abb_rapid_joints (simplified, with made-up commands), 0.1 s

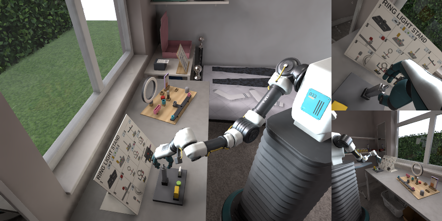R joints 42 -8 61 -29 -74 40, 647 -223 166, 0 0 -100, 81 -59 0, 34, tips 15 22 124, 24 71 125, 6 71 125, -10 41 66, -22 39 60. Torso joints 451. Base. Camera 866 355 1002, -31 -72 -63, -90 42 -4
MoveAbsJ [42.2,-7.5,60.5,-29.4,-74.2,40.2], v10, fine, tool0;
g_MoveTo 34.4;
Set_thumb [14.8,21.9,124.4];
Set_index [23.6,71.1,125.4];
Set_middle [6.1,71.4,125.1];
Set_ring [-9.6,40.5,65.7];
Set_little [-21.6,39.1,59.8];
Set_torso [450.8];
Set_base [0.0,0.0,0.0];

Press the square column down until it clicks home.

MoveAbsJ [41.6,-7.4,58.9,-29.6,-72.1,41.2], v100, fine, tool0;
g_MoveTo 34.3;
Set_thumb [14.7,21.1,124.4];
Set_index [23.5,70.9,125.4];
Set_middle [5.7,71.2,125.2];
Set_little [-21.4,39.1,59.9];
Set_base [0.0,-0.2,0.0];
